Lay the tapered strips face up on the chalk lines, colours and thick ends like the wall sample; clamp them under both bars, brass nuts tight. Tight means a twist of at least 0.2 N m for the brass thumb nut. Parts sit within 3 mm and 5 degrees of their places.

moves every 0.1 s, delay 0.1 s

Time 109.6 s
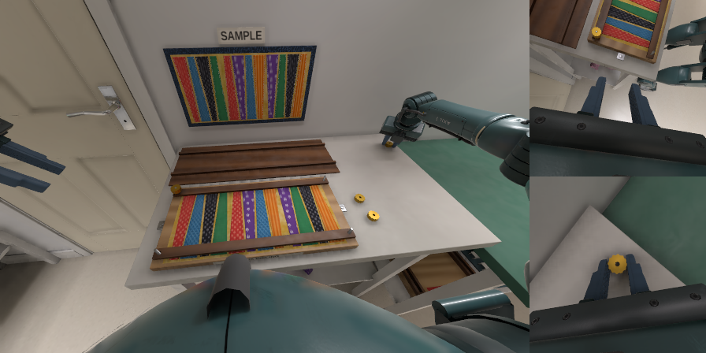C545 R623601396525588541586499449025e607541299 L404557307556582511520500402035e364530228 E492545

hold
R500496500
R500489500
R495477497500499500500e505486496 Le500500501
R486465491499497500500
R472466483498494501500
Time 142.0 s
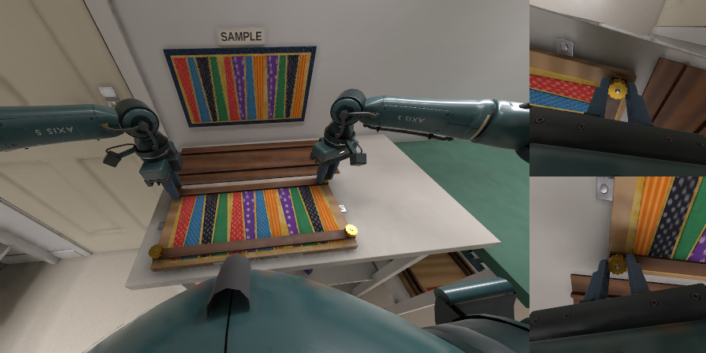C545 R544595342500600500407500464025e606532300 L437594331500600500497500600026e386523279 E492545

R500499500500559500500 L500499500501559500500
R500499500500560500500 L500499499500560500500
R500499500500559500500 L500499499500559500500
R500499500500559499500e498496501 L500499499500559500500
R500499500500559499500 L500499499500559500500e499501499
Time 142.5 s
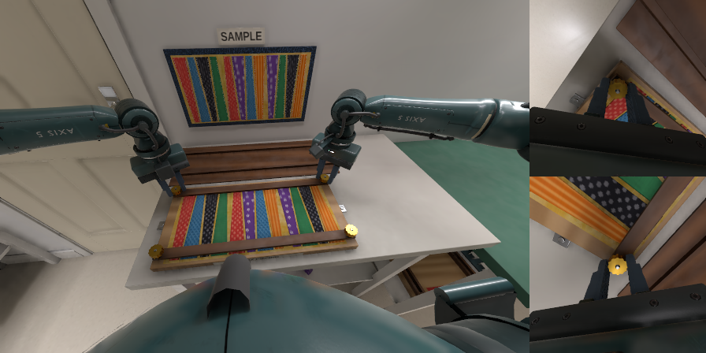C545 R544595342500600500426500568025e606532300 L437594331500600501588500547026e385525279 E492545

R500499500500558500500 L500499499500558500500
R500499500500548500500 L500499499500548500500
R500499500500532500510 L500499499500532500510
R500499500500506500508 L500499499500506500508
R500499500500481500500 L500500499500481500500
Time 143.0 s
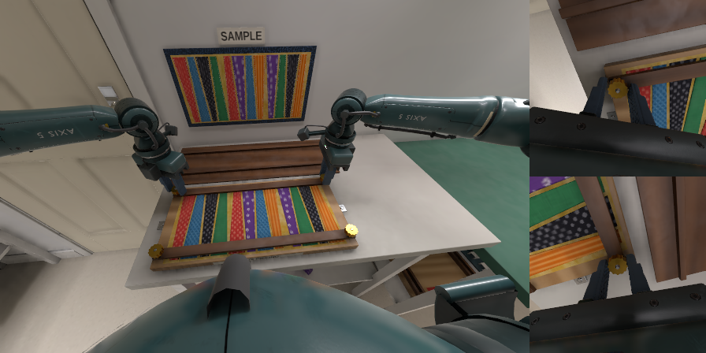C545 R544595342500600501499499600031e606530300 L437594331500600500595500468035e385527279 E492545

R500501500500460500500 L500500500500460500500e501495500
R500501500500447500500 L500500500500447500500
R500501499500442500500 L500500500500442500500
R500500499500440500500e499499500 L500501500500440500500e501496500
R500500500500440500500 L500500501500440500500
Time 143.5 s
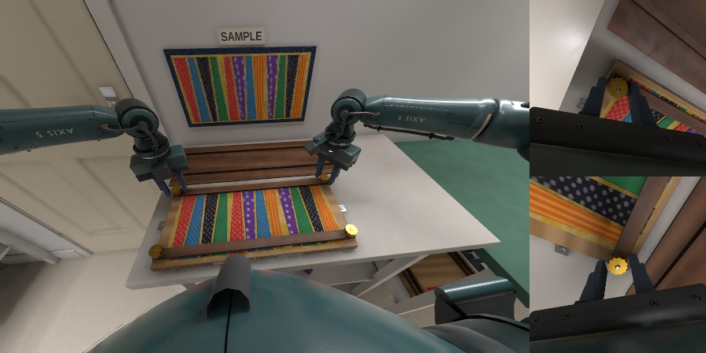C545 R544595342500600500424500565033e606531300 L437594331500600501586500550034e385525279 E492545

R500500501500440500500 L500499500500440500500
R500500500500441500500 L500500500500440499500
R500500500500441500500e500499500 L500501500500441499500e501495500
R500500500500440500500 L499500500500441500500
R500500500500440500500 L500499500500440500500
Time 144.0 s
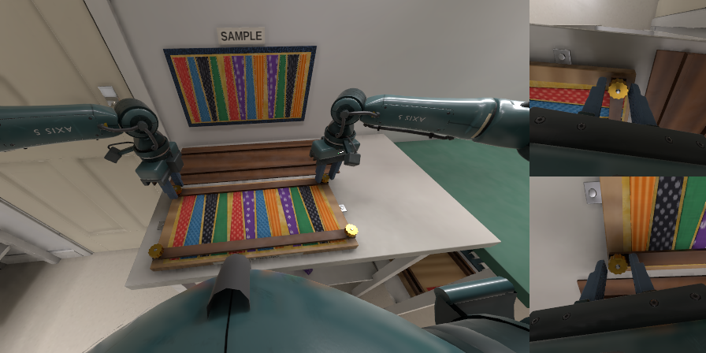C545 R544595342500600500408501460033e606532300 L437594331500600501493499600034e386523279 E492545

R500500500500440500500 L500500500500440500500
R500500500500441500500e500499500 L500501500500441500500e503494501
R500500500500440500500 L500500500500440500500
R500500500500441500500 L500499500500441500500
R500500500500441500500 L500500500500441500500e503494501
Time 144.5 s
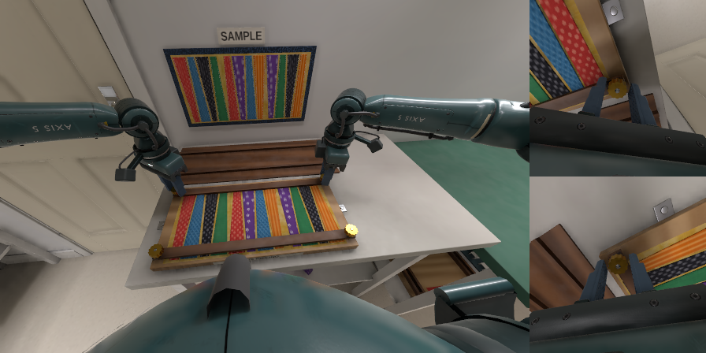C545 R544595342500600501497501400033e606532300 L437594331500600501407499537034e387520279 E492545

R500500500500440500500 L500501500500440500500
R500500500500441500500e500500500 L500500500500441500500
R500500500500441500500 L501500500500441499500
R500500500500441500500 L501500500500441499500
R500500499500440500500e500499500 L500500500500440500500e504492501
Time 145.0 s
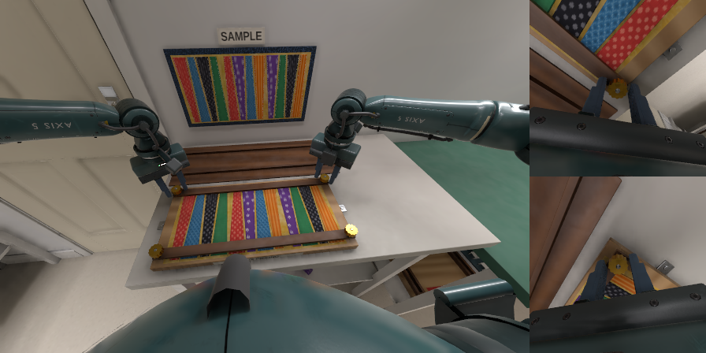C545 R544595342500600501588500453033e606533300 L438594332500600501426501433034e388518279 E492545

R500500499500440500500 L500500500500440500500
R501500500500443500500 L500500500500443500500
R501500500500453499500 L500500500499453500500
R500500500500466499500 L500500500499466500500
R499500500500481500500 L500500500500481500500
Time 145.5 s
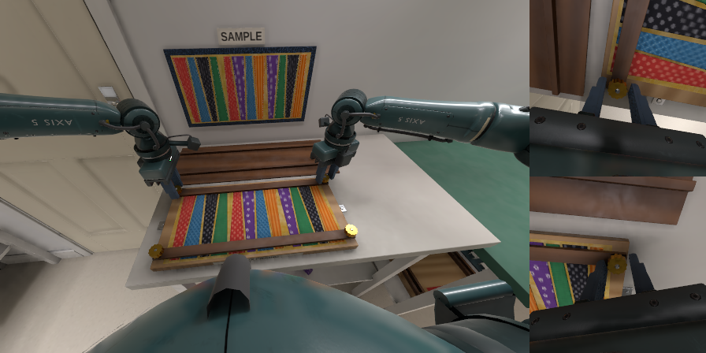C545 R544595342501600501585499552033e607533300 L438594331500600500521500402034e389515280 E492545

hold
hold
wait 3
R500501500
hold
hold
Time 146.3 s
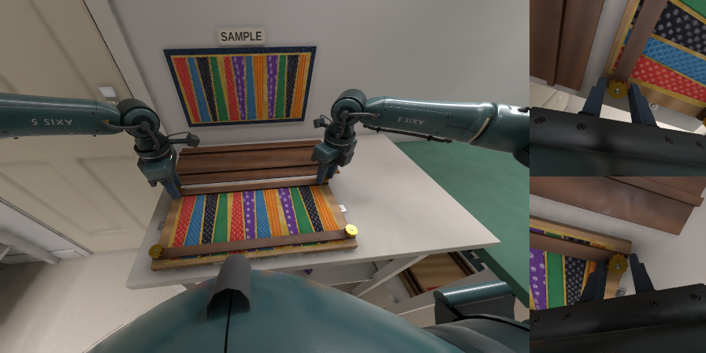C545 R544595342500600501582499557033e607534300 L438594332500600500526500403034e389515280 E492545

hold
R500500500500512500480 L500500500500512500480e501498500
R500500500500527500500 L500500500500527500500
R500500500500542500500e498496501 L500500500500542500500
R500500500500553500500 L500500500500553500500
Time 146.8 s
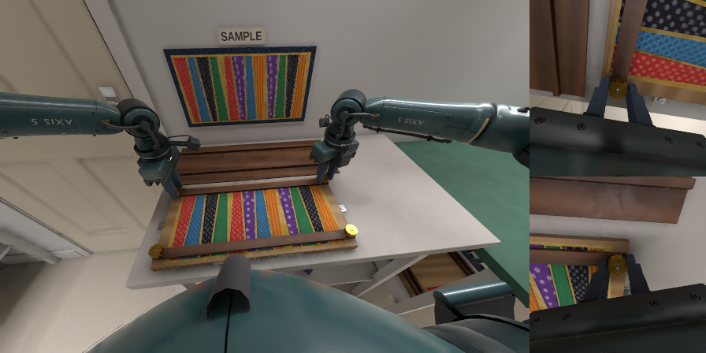C545 R544595342500600501595499532025e607534300 L438594332500600500499500400026e389514280 E492545

R500500500500558500500 L500500500500558500500
R500500500500559500500 L500500500500559500500e497504499
R500500501500559500500 L500500500500559500500
R500500501500559500500 L500500500500559500500
R500500501500560500500e500498500 L500500500500560500500
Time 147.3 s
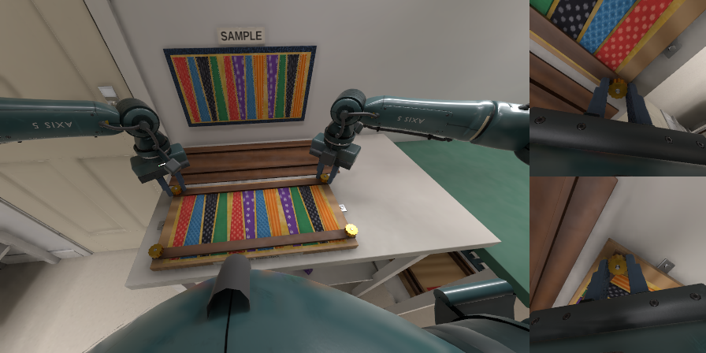C545 R544595342500600501573500431025e606533300 L438594332500600500411500454026e388518280 E492545

R500500501500560500500 L500500500500560500500
R500500501500560500500 L500499500500560500500e498503499
R500500501500559500500 L500499500500559500500
R500500501500560500500e501497499 L500499500500559500500
R500500501500557500500 L500499500500556500500
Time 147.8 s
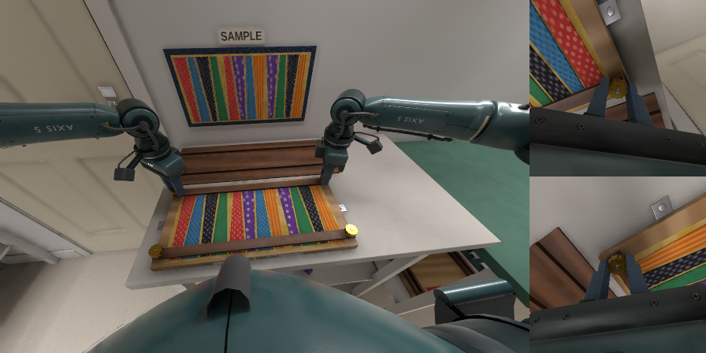C545 R544595342500600500470500405025e606532300 L437594332500600500420499560026e387521280 E492545

R500500500500543500500 L500499500500543500500e499500499
R500500500500528500500 L500499500500529500500
R500500500500521500500 L500499500500521500500
R500500500500520500500 L500499500500520500500
R500500500500520500500 L500499500500520500500
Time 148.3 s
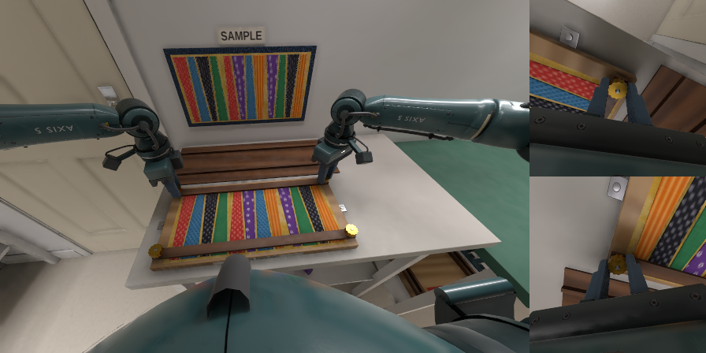C545 R544595342500600500418500443025e606532300 L437594331500600500473499596026e386522279 E492545

R500500500500522500500 L500499500500522500500
R500500500500536500500 L500499500500536500500
R500500500500550499500e499497500 L500499500500550500500e499502500
R500500500500557499500 L500499500501557500500
R500500500500559499500 L500499500501559500500
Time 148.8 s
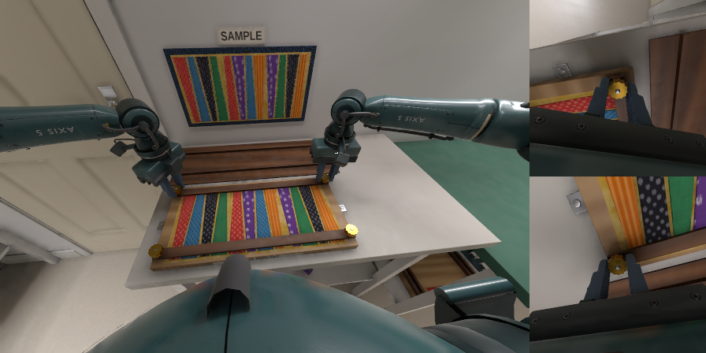C545 R544595342500600500400500507025e606532300 L437594332500600500539500592026e386524279 E492545

R500500500500559499500 L500499499500559500500e499501499
R500500500500559500500e498496501 L500499499500559500500
R500500500500560500500 L500499499500560500500
R500500500500557500500 L500499499500557500500
R500500500500547500500 L500499499500547500500
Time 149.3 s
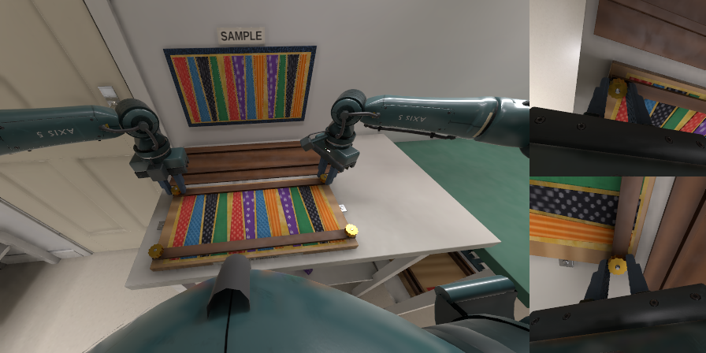C545 R544595342500600500471500596025e606531300 L437594331500600501600500496026e385526279 E492545

R500500500500532500510 L500499499500532500510
R500500500500507500508 L500499499500507500507
R500500500500481500500 L500500500500481500500e500495499
R500500500500459500500 L500500500500459500500
R500500500500447500500e500499500 L500500500500447500500
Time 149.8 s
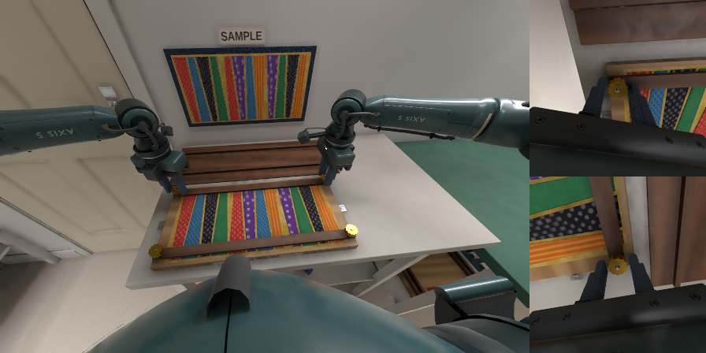C545 R544595342500600501477499597033e606531300 L437594331500600501600500490033e385526279 E492545

R500500500500442500500 L500500500500442500500
R500500500500441500500 L500500501500441499500
R500500500500440500500 L500500500500439499500
R500499500500441500500e499499500 L499500500500440500500e501495500
R500500500500440500500 L499500500500441500500
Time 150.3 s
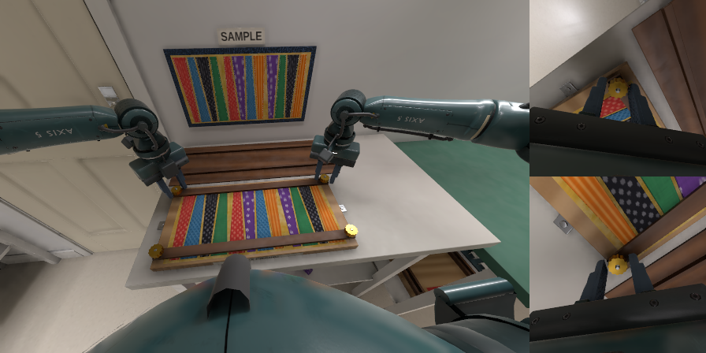C545 R544595342500600500403500524033e606532300 L437594331500600501554499584033e385525279 E492545

R500500500500441500500 L500500500500441500500
R500500500500440500500 L500501500499440500500e502495501
R500500500500441500500 L500500500499441500500
R500500500500440500500e500500500 L501500500500440500500
R500500500500441500500 L500500500500441500500
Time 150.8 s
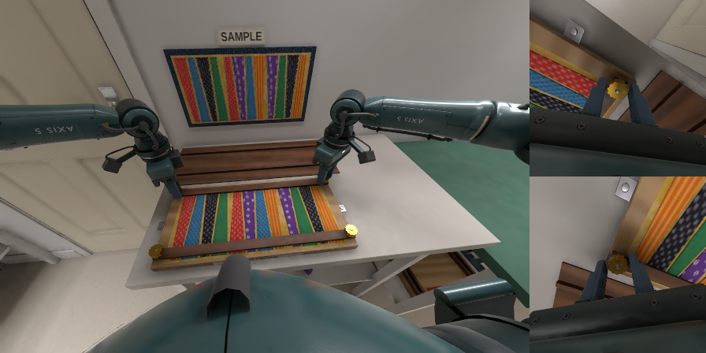C545 R544596342501600500436501423033e606532300 L437594332500600500448500586033e386522279 E492545

R500500500500441500500 L500500500500441500500e502494500
R500501500500440500500 L500500500500440500500
R500500500500440500500e501498499 L501500500500440500500
R500500500500440500500 L500500500500440500500
R500499500500440500500 L500500500500440500500e502493500
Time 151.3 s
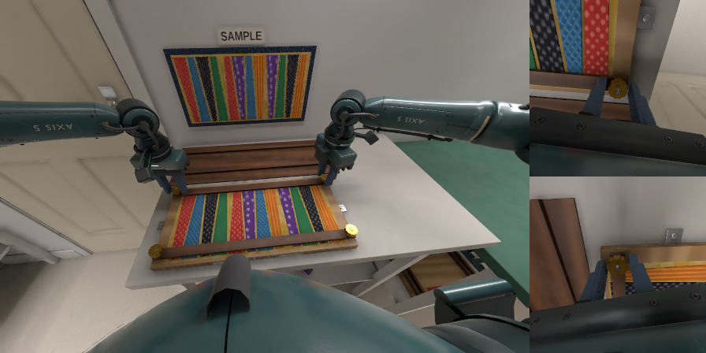C545 R544595342500600501541501409033e606532300 L438594331500600500400500491033e387520280 E492545

R500500500499441500500 L500500500500441500500
R500500500499441500500 L501500500500441500500
R500501500500440500500 L500500500500441500500
R500500500500440500500e501499499 L500500500500440500500e504492500
R500500499500442500500 L500500500500442500500
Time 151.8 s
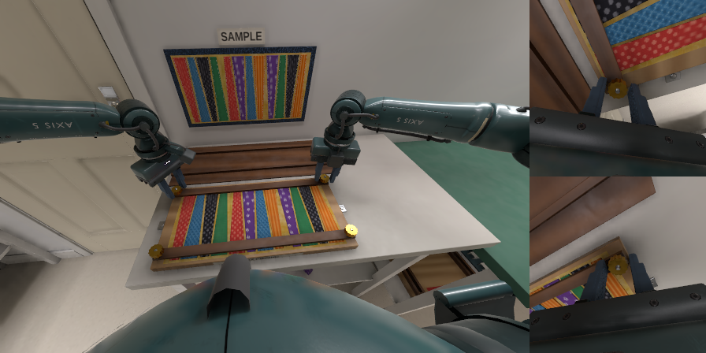C545 R544596342500600501600500497033e606533300 L438595332500600501464501407033e388517280 E492545

R500500500500453500500 L500500500500453500500
R500500500500468500480 L500500500500468500480
R500500500500494500500 L500500500500494500500
R500500500500520500500 L500500500500520500500
R500500500500541500500e500498500 L500500500500541500500
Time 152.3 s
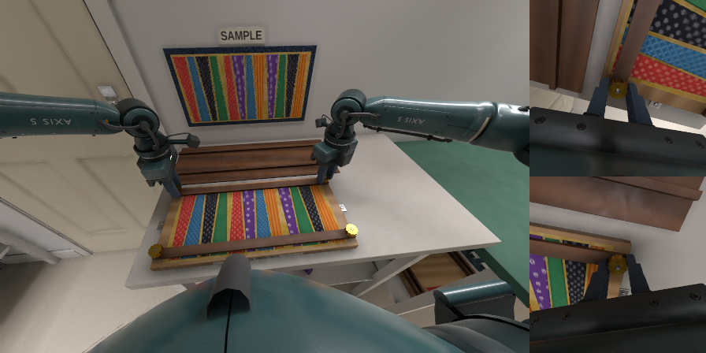C545 R544595342500600501588500547026e606533300 L438594332500600501515501401026e389514280 E492545

R500500500500553500500 L500500500500553500500
R500500500500559500500 L500500500500559500500
R500500500500560500500e500497500 L500500500500560500500e499504500
R500500500500560500500 L500500500500559500500
R500500500500560500500 L500500500500560500500
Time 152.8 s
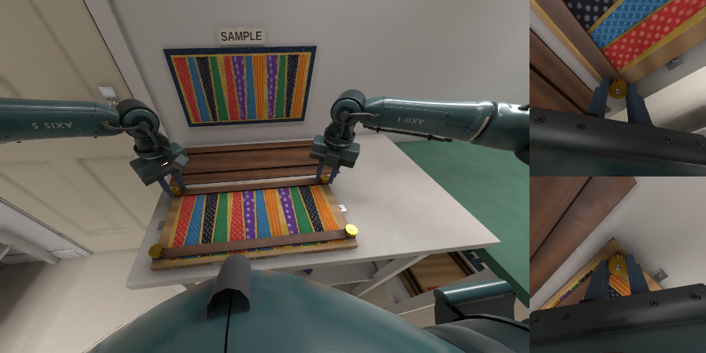C545 R544595342500600501587500450025e606533300 L438594332500600501424500435026e388517280 E492545

R500500500500560500500 L500500500500560500500
R500500500500560500500 L500500500500560500500e498505500
R500500500500559500500 L500500500500560500500
R500500501500559500500e498496501 L500500500501560500500
R500500501500560500500 L500499500501559500500e499501499
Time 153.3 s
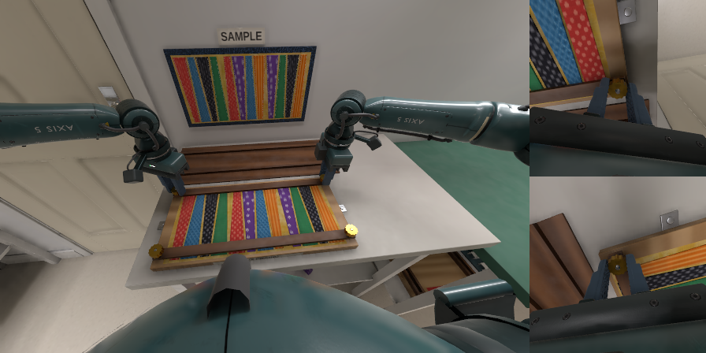C545 R544595342500600500482500402025e606532300 L437594332500600501413500550026e386521279 E492545

R500500500500560500500 L500499500500559501500
R500500500500560500500 L500499500500560501500
R500500500500557500500 L500499500500557500500
R500500500500543500500 L500499500500543500500
R500500500500528500500 L500499500500528500500
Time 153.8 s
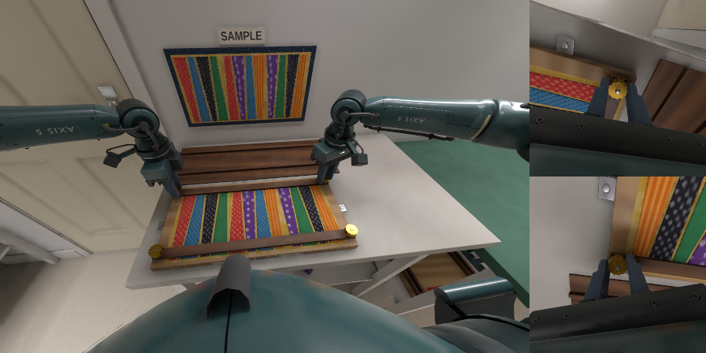C545 R544595342500600500409500458025e606532300 L437595331500600500490500600026e386523279 E492545

R500500500500522500500 L500499500500522500500
R500500500500520500500 L500499500500520500500e499499499
R500500500500519500500 L500499500500519500500
R500500500500522500500 L500499500500522500500
R500500500500536499500 L500499500500536500500
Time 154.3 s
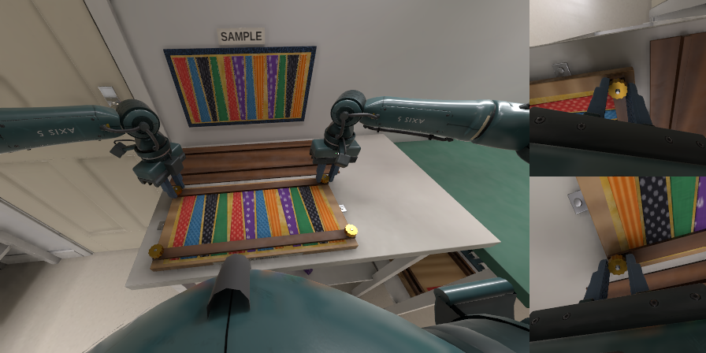C545 R544596342500600500400500498025e606532300 L437595332500600500531500595026e386524279 E492545

R500500500500548499500e499496501 L500499499501549500500e499502499
R500499500500542500500 L500499499500542499500
R500499500500528500500 L500499499500528499500
R500499500500521500500 L500499499500521500500
R500499500500520500500 L500499499500520500500
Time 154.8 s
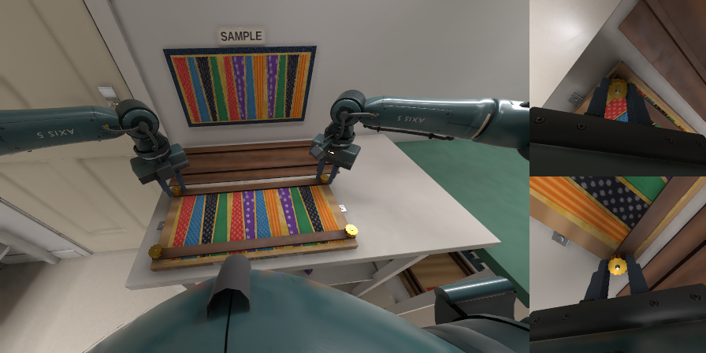C545 R544596342500600500420500560025e606531300 L437595331500600501583500556026e385525279 E492545

R500499500500520500500 L500499499500520500500
R500500500500498500500 L500500500500498500500
hold
hold
hold
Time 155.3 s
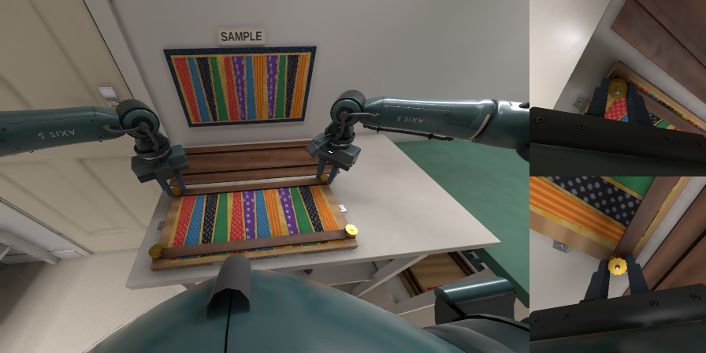C545 R544596342500600500426500568025e606532300 L437595332500600501588500548025e385526279 E492545

hold
L500500500500508500500
L500500499500518500500
L500500499500529500500
R500500500500500500500 L500500500500493500500
hold
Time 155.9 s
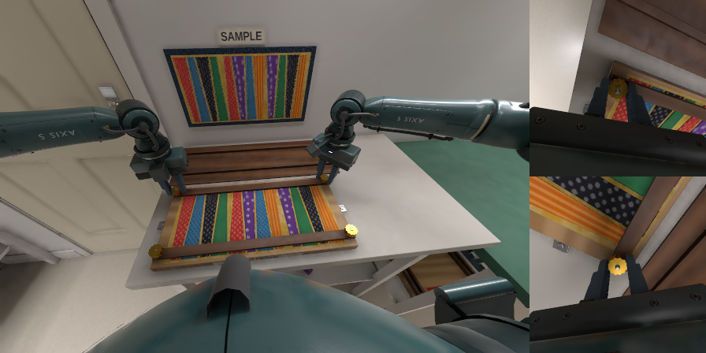C545 R544596342500600500426500567025e606532300 L437595331500600501597500526025e385527279 E492545

hold
hold
hold
R500500500500513500500 L500500500500513500500
R500500500500525500500 L500500500500525500500
R500500500500526500500 L500500500500526500500e500499500
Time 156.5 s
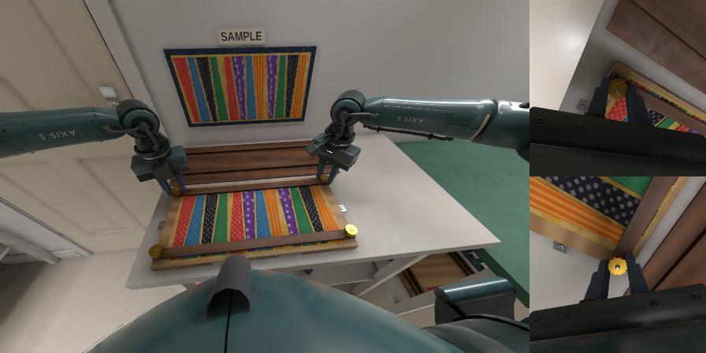C545 R544596342500600500431500572025e606532300 L437595332500600500593500536025e385527279 E492545

R500500500500522500500 L500500500500522500500
R500500500500513500500 L500500500500513500500
R500500500500505500500 L500500500500505500500
hold
hold
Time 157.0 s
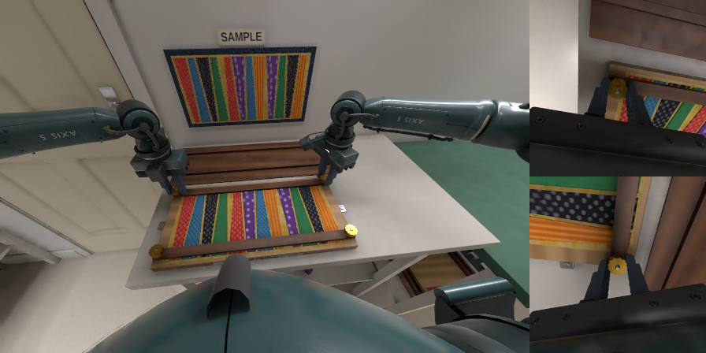C545 R544596342500600500456500590025e606532300 L437595332500600500600500507025e385527279 E492545

R500500500500501500510 L500500500500502500510
hold
hold
hold
hold
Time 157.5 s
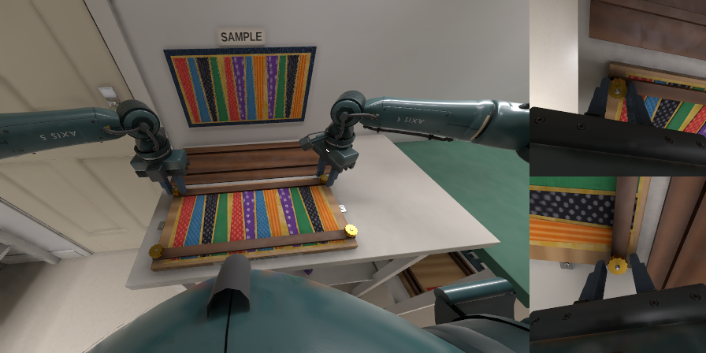C545 R544596342500600500457500590035e606532300 L437595332500600500600500506025e385527279 E492545

hold
hold
hold
R500500500500499500500 L500500500500499500500
R500499500500497500500 L500499500500496500500
R500494499500484500500 L500494499500484500500
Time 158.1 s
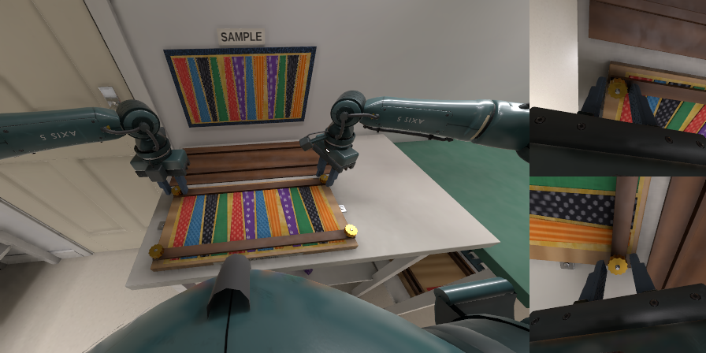C545 R544596342500600500456500590035e606532300 L437595332500600500600500506035e385527279 E492545

R500486497500464500500 L500486497500465500500
R502484486500451500500 L501483486500451500500e495488491
R504487470500447500500e514495486 L503486469500446500500e490487484
R505491456500446500500e519497481 L505491456500445500500e486491479
R505496448500447500500e521501478 L506497448500446500500e484495477
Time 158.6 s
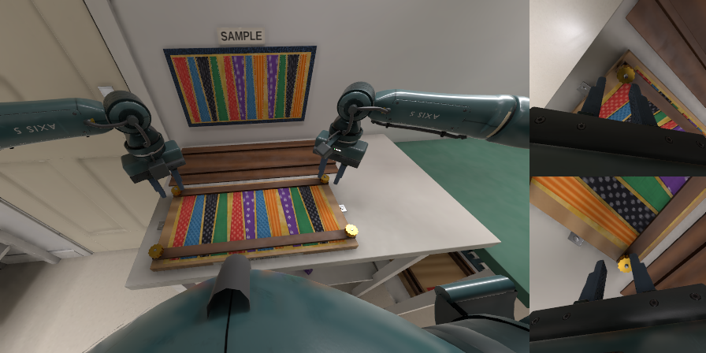C545 R545589333500600501406500535035e612530294 L438588322500600501568500573035e381522273 E492545

R506501445499448500500e520504477 L506502445500448500500e485498477
R506503444499447500500e519504477 L507503444500447500500e486500478
R506503447499447500500e516504478 L506502447499446499500e489499480
R504502459500444500500e512503483 L505502459499443499500e492498485
R502502474500442500500e507503489 L503502474499442500500e495500492
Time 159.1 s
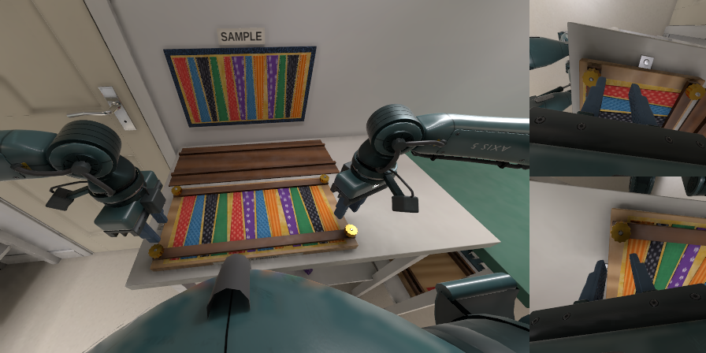C545 R548590306500600501415500448035e620532284 L441589296500600501485499599035e375522263 E492545

R501502487499441500500e503502495 L501501488499440500500e499499497
R501501496499441500500e501501499 L500500497499440500500e500497499
R500500500499441500500 L500500500500440500500
R500500500500441500500 L501500500500441500500
R500500500500440500500 L501500500500441500500e500497500
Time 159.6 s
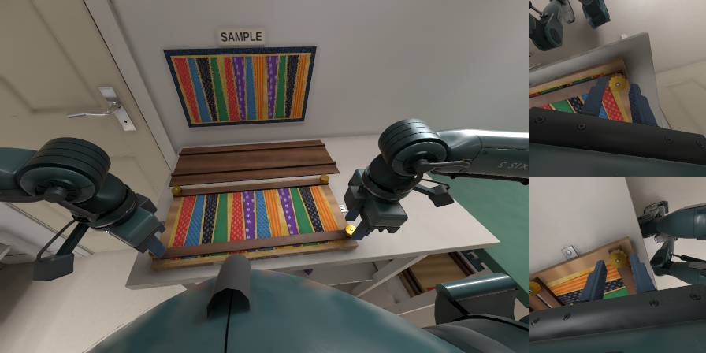C545 R548590299500600500507500400035e622533281 L442589289500600501405499531035e374521261 E492545

R500500500500440500500 L500501500500440500500
R499500500500440500500e499498501 L500503500500440500500e501497500
R499500500500441500500 L500506500499440500500
R500501500500441500500 L500508500500441500500
R500504500500441500500 L500510500500443500500e501501503
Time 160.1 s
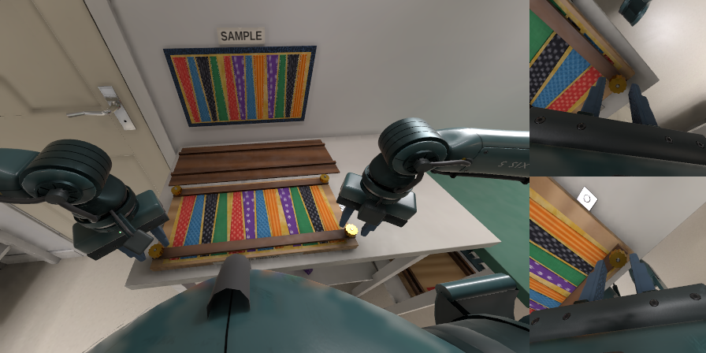C545 R548590299500600501593500463035e622533281 L442590289500600500431500428035e374520261 E492545

R500507500500441500500 L500508500500457500500e501499502
R500510500500441500500 L500504501500476500500
R501510500500450500500e499501500 L500501500500490500500
R500506500500463500478 L501500500500497500478
R500502500500489500500 L500500500500510500500
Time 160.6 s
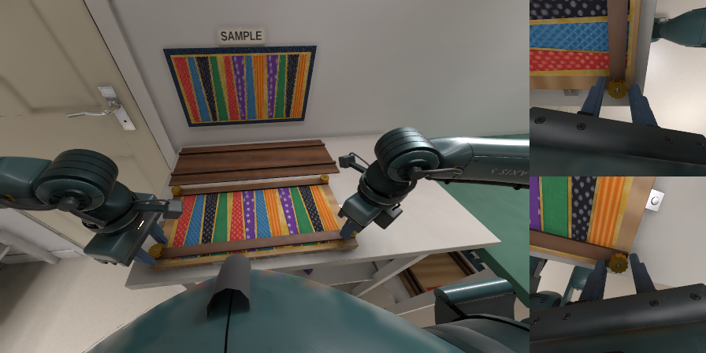C545 R548594299500600500577500563035e622534281 L442594289500600501489501401035e374520262 E492545

R500501500500515500500 L500500500500523500500
R500500499500537500500 L500500500500538500500
R500500499500552500500 L500500500500551500500e500499500
R500500500500559500500 L500500500500558500500
R499500500500559500500 L500500500500559500500
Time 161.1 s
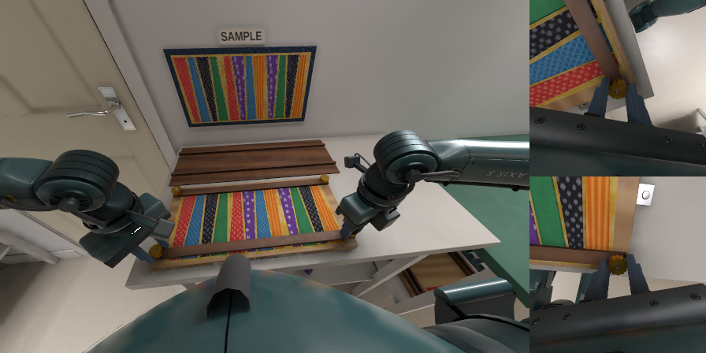C545 R548594299500600501595500532025e622535281 L442594289500600500440500420025e374521262 E492545

R499500500500559500500e499498501 L500500500500559499500e499502499
R499500500500560500500 L500500500500560499500
R499500500500560500500 L500500501500561500500
R500500500500559500500 L501500501500560500500e500500501
R500500500500560500500 L501500501500560499500
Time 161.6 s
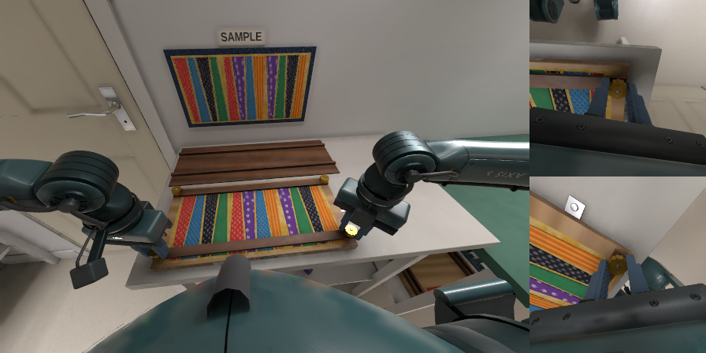C545 R548595299500600501571500430025e622535282 L442594289499600500402499519025e374522262 E492545

R499500500500560500500e500498500 L501500501500560499500e499499499
R499500500500559500500 L501500501501559499500
R500500500500560500500 L501500500500560499500
R500500500500559500500 L501500500500559499500e501501500
R500500500500560500500 L502500500500560499500
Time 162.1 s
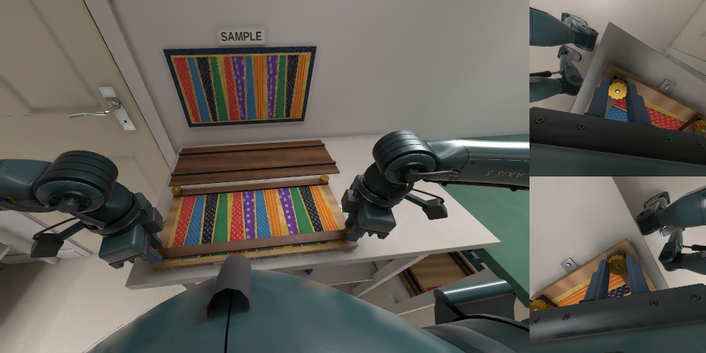C545 R548595299500600500468500405025e622535282 L442594289499600501474499597025e374523262 E492545

R500500500500560500500e500498500 L502500500500560500500
R500500500500560500500 L502500500500559499500
R500500500500559500500 L502500499500559499500
R500500500500560500500 L502500499500560499500e500501499
R500500500500559500500e499499500 L502500499500560500500
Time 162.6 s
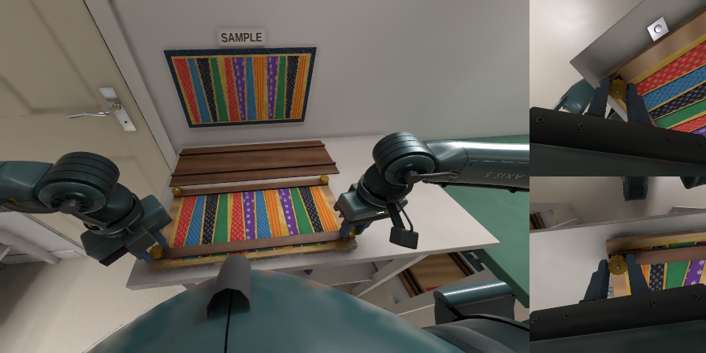C545 R548595299500600500400500498025e622536281 L442594289500600501582500557025e374524262 E492545

R500500500500560500500 L501500499500560500500
R500500500500560500500 L501500498499560499500
R500500500500559500500e499498501 L501500498499559500500e501500501
R500500500500549499500 L501500498500549500500
R500500500500536500510 L501500498500536500510
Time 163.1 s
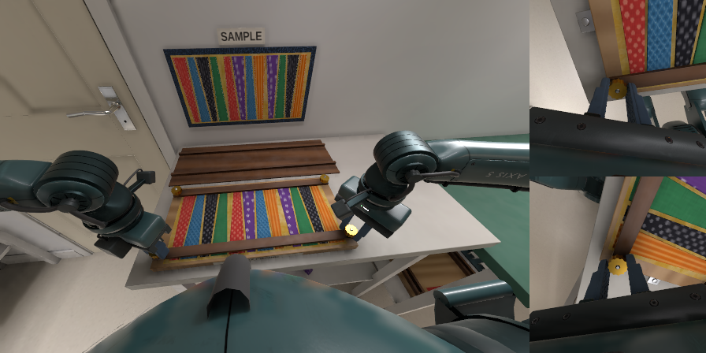C545 R548595299499600500445499583025e622535281 L442594289500600501592501462025e374524262 E492545

R500500500500511500507 L500500498499511500508
R500500500500485500500 L500500499499486500500
R500500500500463500500 L500500500500463500500e501496500
R500500500500449500500 L500500500500448500500
R501500500500442500500 L500500500500442500500
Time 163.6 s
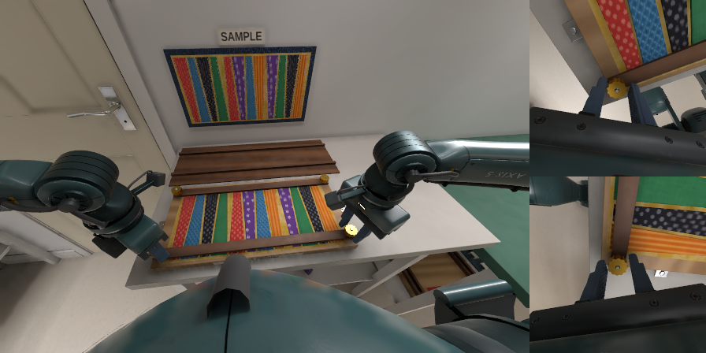C545 R548595299499600500447499585032e622535281 L442594289500600500591500459033e374523262 E492545

R500500500500441500500e500498500 L500500501500441500500e500499500
R500500500500441500500 L500500500500440500500
R500500500500441500500 L500500500500441500500
R500500500500440500500 L499500500500440500500e500498499
R500500501500440500500 L499500500500440500500
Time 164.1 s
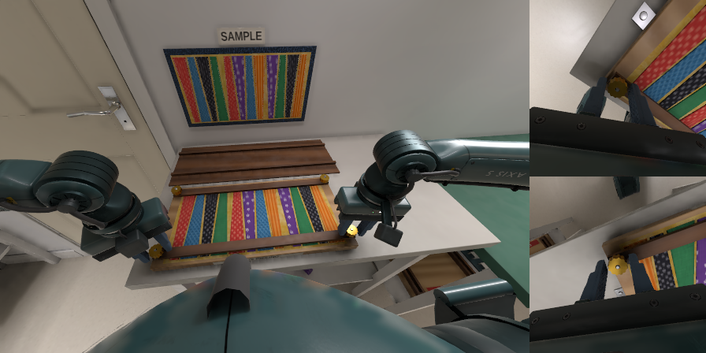C545 R548595299500600500400500492032e622535282 L442594289500600501578499562033e374523262 E492545

R500500500500441500500e501498500 L500500500500441500500
R500500500500440500500 L500500500500440500500
R500500500500440501500 L500500500500440500500
R500500500500440501500e500499499 L500500500500440500500e501499500
R500500500500441500500 L500500500500440500500
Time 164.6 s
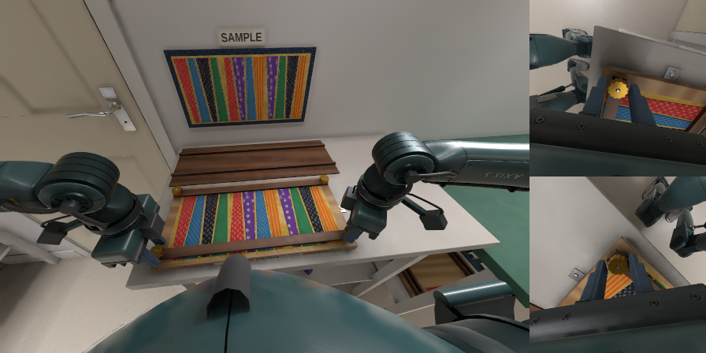C545 R548595299500600500464500407032e622536282 L442595289500600501478499598033e374523262 E492545

R500500500500441500500 L500500500500441500500e501497500
R500500500500440500500 L500500500500441500500
R500500500500440500500 L501500500500440500500
R500500499500440500500e499498501 L501500500500440500500e501498501
R499500500500440500500 L500500500500440500500
